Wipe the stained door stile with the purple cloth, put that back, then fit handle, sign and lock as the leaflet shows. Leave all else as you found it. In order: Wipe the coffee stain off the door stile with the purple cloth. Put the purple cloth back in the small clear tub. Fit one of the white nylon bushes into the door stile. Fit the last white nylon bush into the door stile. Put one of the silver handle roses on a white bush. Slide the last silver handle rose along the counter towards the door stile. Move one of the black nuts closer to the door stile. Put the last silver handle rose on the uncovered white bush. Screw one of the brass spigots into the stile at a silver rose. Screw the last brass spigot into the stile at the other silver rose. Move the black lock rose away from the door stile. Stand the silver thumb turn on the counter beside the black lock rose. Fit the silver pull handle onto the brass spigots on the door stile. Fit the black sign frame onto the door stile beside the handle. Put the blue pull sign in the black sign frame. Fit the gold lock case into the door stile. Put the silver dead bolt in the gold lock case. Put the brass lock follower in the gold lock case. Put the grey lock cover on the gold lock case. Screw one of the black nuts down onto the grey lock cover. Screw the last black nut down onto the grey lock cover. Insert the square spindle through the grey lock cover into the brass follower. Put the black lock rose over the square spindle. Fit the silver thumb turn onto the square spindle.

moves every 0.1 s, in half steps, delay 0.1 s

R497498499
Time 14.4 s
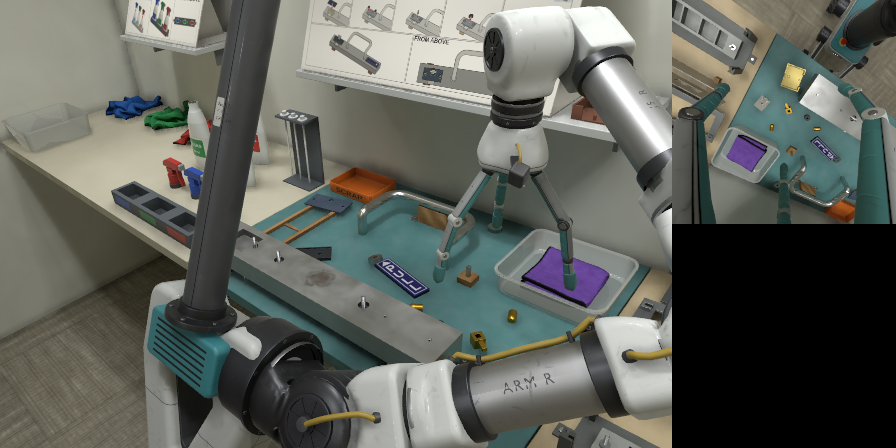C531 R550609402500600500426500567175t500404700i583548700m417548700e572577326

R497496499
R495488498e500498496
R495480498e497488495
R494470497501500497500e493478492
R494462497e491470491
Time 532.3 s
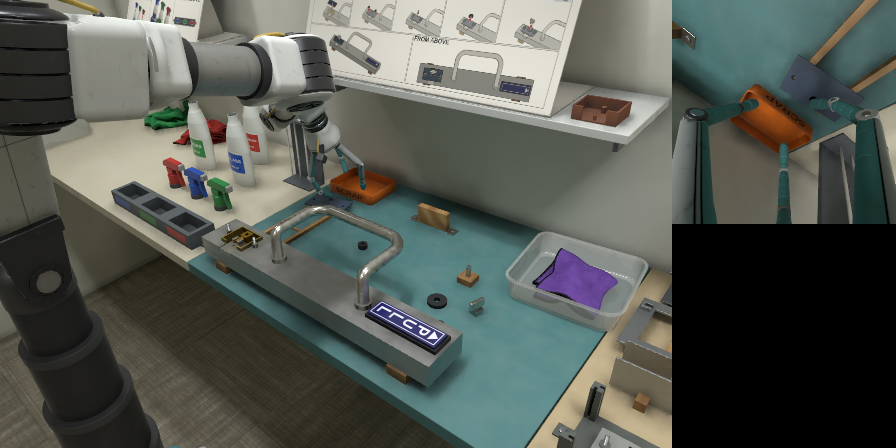C531 R496653553528592529418507557087t500450700i543525699m457525699e481551447

R496512500
R496506497
R491502491
R483500482
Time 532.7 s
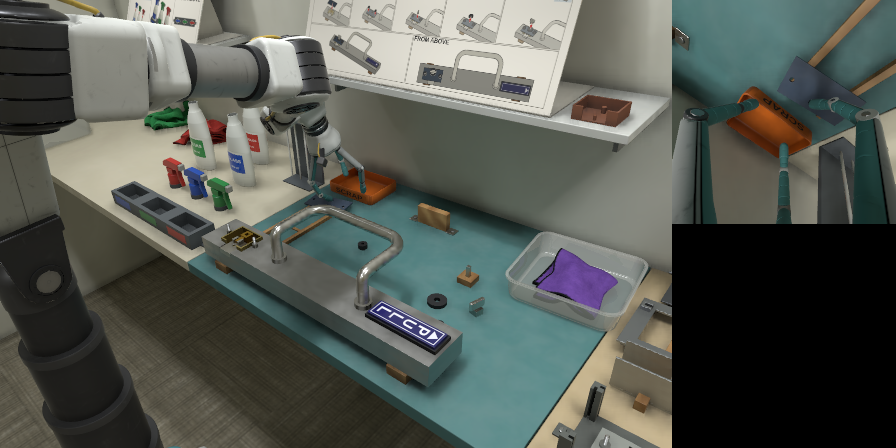C531 R496655553527592528418507557086t500450700i542525699m457525699e480552447

R478498476
R473498471i504501501
R473498471
R473498471i504501501
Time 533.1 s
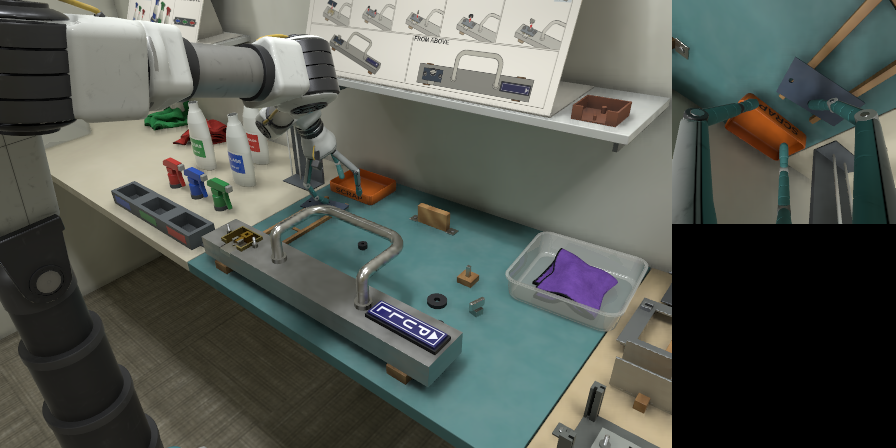C531 R492655549527592528418507557086t500450700i541525700m457525699e483551444

R473500471i505501500
R473500471
R474500473i505501500
R475500475i505501500e513494491
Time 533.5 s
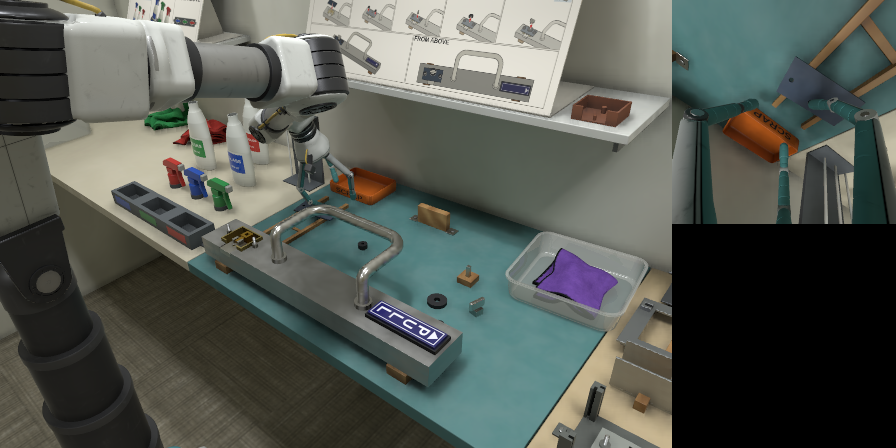C531 R489655545527592529418507557087t500450700i542525699m457525699e486551442

R483500482i505501500
R490498490
R494488497i505502500
R494476497498500501500
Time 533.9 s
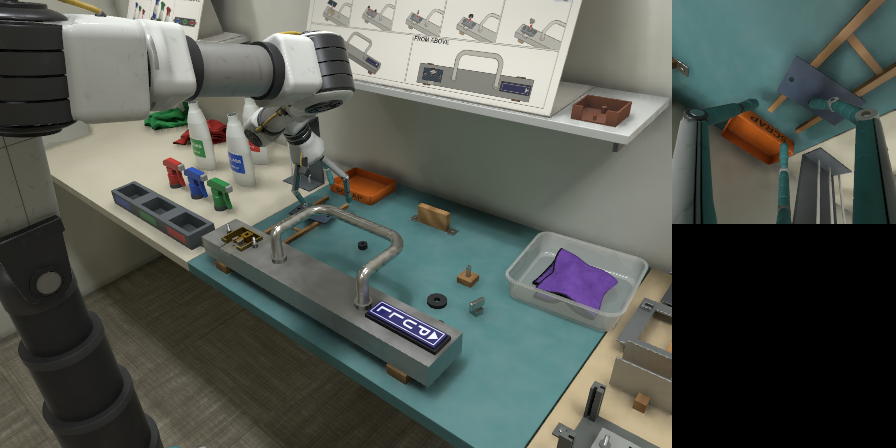C531 R487655542527592529418507557087t500450700i543525699m457525699e488550441

R490474494492500507500
R487478489488500511500i499499500
R483490486484500516500i497499500
R482498485480500518500
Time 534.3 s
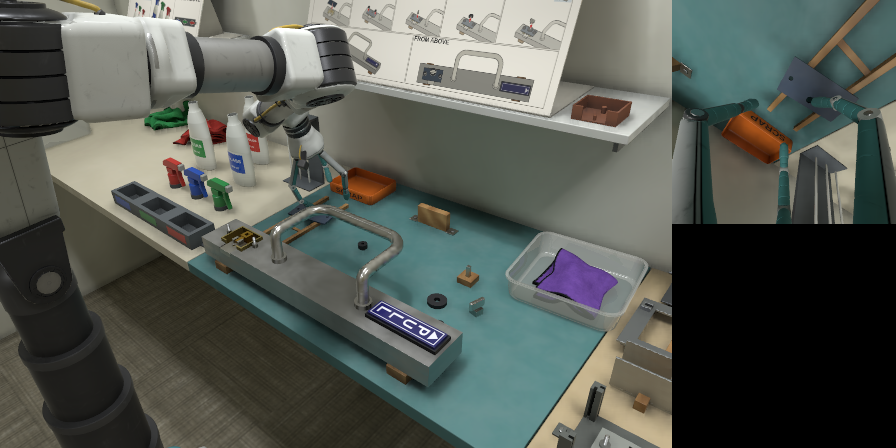C531 R485652540523595523418506556089t500450700i546526699m457525699e489547441

R480500484481500519500
R479502482479500520500i499500500
R479502482481500519500
R481502481480500518500
